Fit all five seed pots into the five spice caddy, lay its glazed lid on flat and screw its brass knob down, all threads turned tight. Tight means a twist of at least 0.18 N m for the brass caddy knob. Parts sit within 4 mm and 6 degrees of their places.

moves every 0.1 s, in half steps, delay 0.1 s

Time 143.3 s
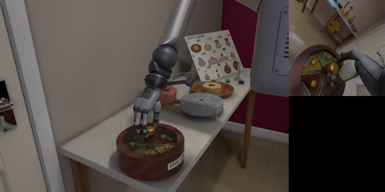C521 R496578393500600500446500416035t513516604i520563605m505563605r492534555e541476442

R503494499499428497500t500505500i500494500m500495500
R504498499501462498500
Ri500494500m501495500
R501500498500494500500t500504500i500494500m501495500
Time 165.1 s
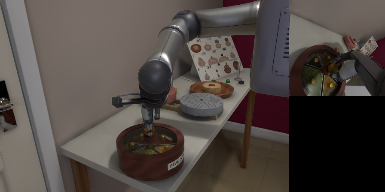C521 R496578393500600500496500600024t512521604i521556605m505558605r492536549e527516434

Rt501503500i499498500m500498500
Rt500499500i500501500m500501500r500500501
Rt500498500i500502500m500502500
Rt500497500i500503500m500503500
Rt500496500i500504500m500504500
Rt500496500i500505500r500499502
Rr500499503
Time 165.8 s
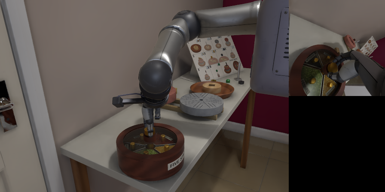C521 R496578393499600500496500600033t512516605i521561606m506562605r492535550e527516434

Rt500499500i499502500r500499504
Rr500499503
Rr500499503
R500498500500492500500
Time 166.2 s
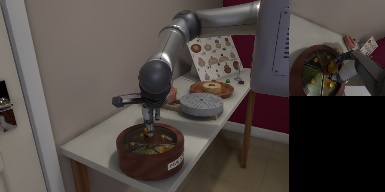C521 R496578393499600500497500600036t512515605i520563606m506563605r492534554e527516434

R500498500500478500500e498470499
R500498500500448500500
R500500500500414500500e509414518
R500500500500386500500
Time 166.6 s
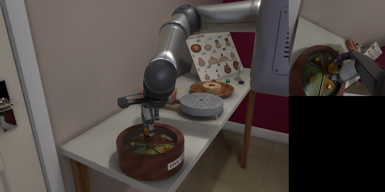C521 R496578393499600500479500598036t512515605i520563606m506563605r492533555e527512435

R502498501500370500500e536422552
R503498499501364498500
R503498499501360498500
R503498499500360500500
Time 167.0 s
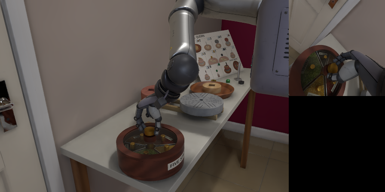C521 R496578393500600500418500557036t512515605i520563606m506563605r492533556e532499442

R503498499500360500500e572466574
R503498499500360500500
R503498499500360500500
R501498498497360501500
